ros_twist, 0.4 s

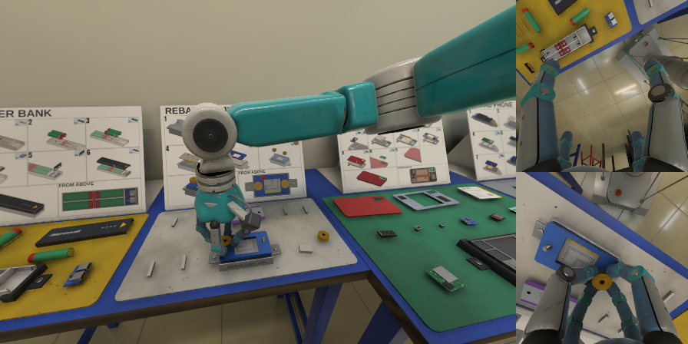R 399 -96 45, -1 -1 -100, 53 85 -1, 19, tips 0 -16 123, 16 0 123, 0 16 123, -16 0 122. L 405 273 270, 0 0 -100, 0 -100 0, 126, tips 0 73 123, 73 0 123, 0 -73 123, -73 0 123. Base. Camera 158 -42 313, 79 -41 -45, -46 -89 0

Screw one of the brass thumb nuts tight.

right_twist: {linear: {x: 0.000, y: 0.000, z: 0.002}, angular: {x: -0.02, y: -0.03, z: -2.09}}
right_gripper: {position: 0.004}
right_thumb: {thumb_x: 0.000, thumb_y: 0.000, thumb_z: 0.000}
right_index: {index_x: -0.002, index_y: 0.000, index_z: -0.003}
right_middle: {middle_x: 0.000, middle_y: -0.003, middle_z: -0.003}
right_ring: {ring_x: 0.003, ring_y: 0.000, ring_z: -0.001}
left_twist: {linear: {x: 0.000, y: 0.000, z: 0.000}, angular: {x: 0.00, y: 0.00, z: 0.00}}
left_gripper: {position: 0.126}
left_thumb: {thumb_x: 0.000, thumb_y: 0.000, thumb_z: 0.000}
left_index: {index_x: 0.000, index_y: 0.000, index_z: 0.000}
left_middle: {middle_x: 0.000, middle_y: 0.000, middle_z: 0.000}
left_ring: {ring_x: 0.000, ring_y: 0.000, ring_z: 0.000}
cmd_vel: {linear: {x: 0.000, y: 0.000}, angular: {z: 0.000}}
